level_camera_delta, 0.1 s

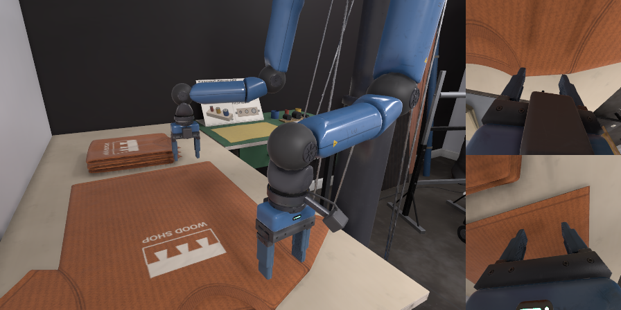R -171 350 929, 0 100 0, 94 0 35, 70. L 93 357 395, 0 100 0, 85 0 52, 70. Base. Camera 1214, 0 35 94, 100 0 0

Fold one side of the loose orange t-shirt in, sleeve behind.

R495510511501493501500 L496508507501507500500 B500500500
